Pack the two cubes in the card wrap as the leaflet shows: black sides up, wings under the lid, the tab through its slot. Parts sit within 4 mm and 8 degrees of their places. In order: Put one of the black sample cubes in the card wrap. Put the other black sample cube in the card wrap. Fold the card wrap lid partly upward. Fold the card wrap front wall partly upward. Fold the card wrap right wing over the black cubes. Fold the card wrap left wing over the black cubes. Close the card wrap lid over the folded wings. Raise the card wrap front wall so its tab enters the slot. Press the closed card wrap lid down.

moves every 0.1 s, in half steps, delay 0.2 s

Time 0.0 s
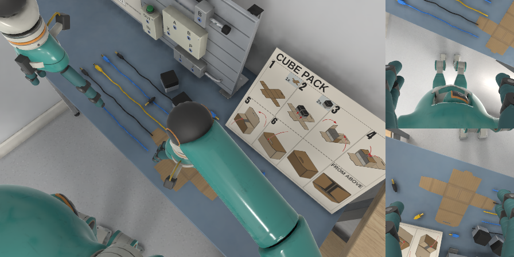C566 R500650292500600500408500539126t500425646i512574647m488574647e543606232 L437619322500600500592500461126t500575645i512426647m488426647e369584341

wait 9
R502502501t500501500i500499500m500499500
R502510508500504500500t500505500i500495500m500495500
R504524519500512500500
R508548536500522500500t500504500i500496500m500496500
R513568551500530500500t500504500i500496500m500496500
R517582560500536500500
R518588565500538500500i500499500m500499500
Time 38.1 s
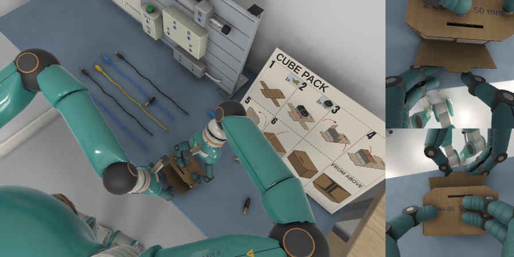C566 R502683299462587468435500576030t500475629i512523630m488523631e544613248 L485694291538589525563496422030t500524646i512476646m488477646e421619331

L511492509527500465500
L511492509521500473500
R500502500m500501500 L512494507512500484500
R498504499 L510494506
R498506499 L507496507i500500501
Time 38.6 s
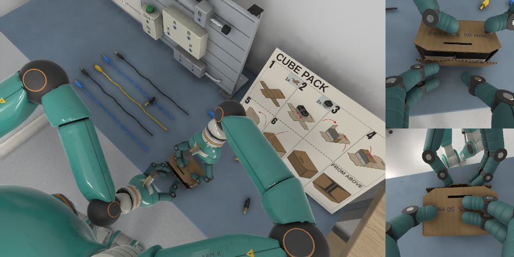C566 R502683299462587468435500576031t500475629i512523630m488523631e545613248 L489692293559565548563500422030t500524646i512477646m488477646e426618324

R497508498e499494502
Rm500502501 L505498503
R498506496 L507498504
R498508496 L506500506
Rm500502502 L504498505
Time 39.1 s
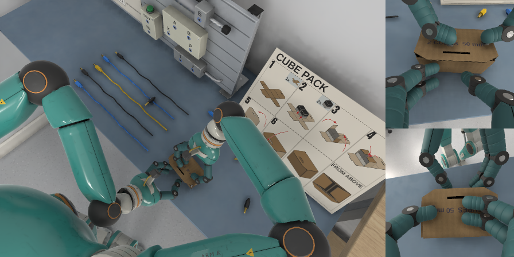C566 R501684298462587468435500576030t500475629i512523630m488523630e544612248 L491691295560564548563500422030t500524646i512477647m488477646e426617325

R498504496
R496506495
R496506495
R496508495 L502500501
Rm500503503
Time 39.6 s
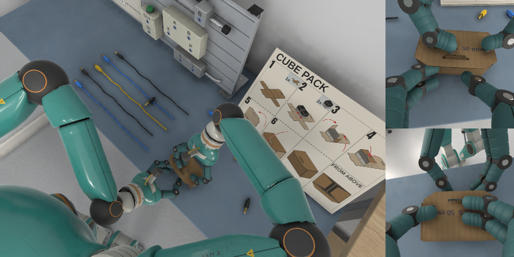C566 R501685298462587468435500576030t500475629i512523630m488522629e544612247 L491691295560564548563500422030t500524646i512477647m488477646e426617325

Rm500503504 Li500499499
Rm500504504 L500500500
R498506496
Rm500504505 Li500499500
hold
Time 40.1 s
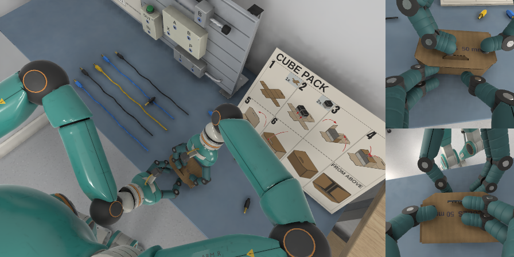C566 R500685298462587468435500576030t500475629i512523630m488522629e545612247 L491691295560564548563499422030t500524646i512477646m488477646e426617325

R500504496t500496500i500504500m500510505 L498498499t500504499i500495500m500496500
R500494496t500490503i500513506m500522510 L486496492t500512499i500485500m500487500
R501480494500500500500t500489504m500524509 L473494486499500502500t500512500i500483500m500487500
R505466489510502495500t500492504m500523507 L472486496486502510500t500509500i500486500
R513458482521502489500m500509501 L478472517473504521500i500496500
R525450471531502484500i500501500m500495498 L473448540459506531500i500502500
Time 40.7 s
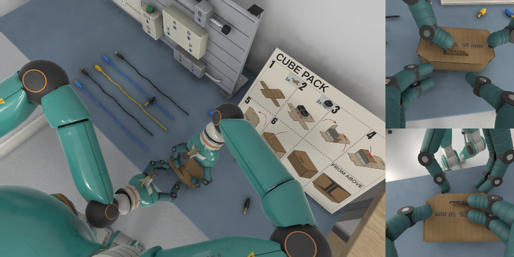C566 R501682297462587469436499577054t500466632i512534636m488541638e545612243 L487690293559566547562499422052t500535645i512464646m488467647e424616327

R537446459538504481500m500490497 L465426556451508538500
R543448454538504481500t500499501 L460414565450508535500
R542452455534504483500m500495499 L461414563452506531500
R534464465525502487500 L468430551463506526500
R525476475515502491500 L479452534475506517500
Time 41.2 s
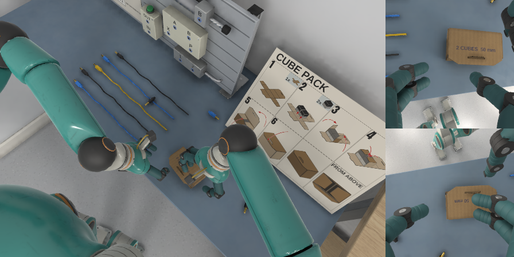C566 R510668288476597500437484576056t500463635i512536636m488538636e544618212 L478673305539591513561485422056t500537645i512463646m488464646e397609347

R513488487508500495500 L488476519488502509500e482494506
hold
hold
L502500501
hold
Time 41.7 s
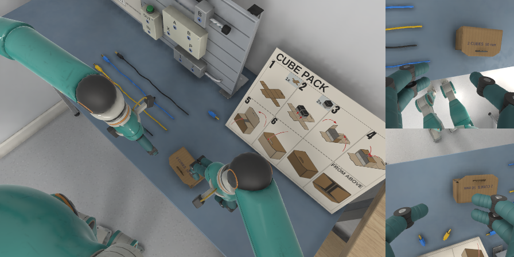C566 R515664284481598511437479574056t500463635i512536636m488536636e542621205 L473664311529596497560479423056t500537645i512463646m488464646e391609349

hold
hold
hold
hold
hold
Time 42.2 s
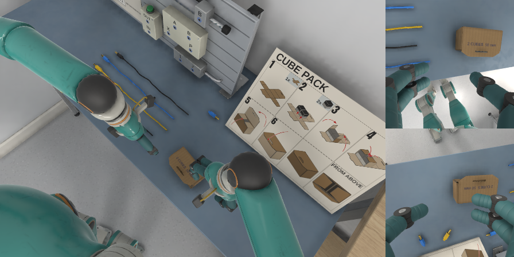C566 R515664284481598511437479574056t500463635i512536636m488536636e542621205 L474664311529596497561479423056t500537645i512463646m488464646e392609349

hold
hold
hold
hold
hold
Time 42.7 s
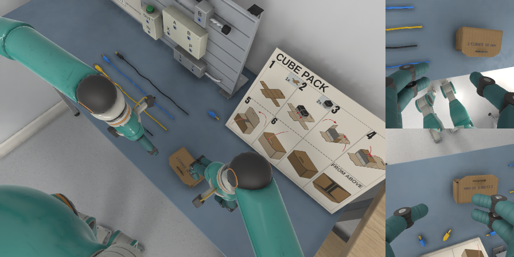C566 R515664284481598511437479574056t500463635i512536636m488536636e542621205 L474664311529596497561479423056t500537645i512463646m488464646e392609349

done
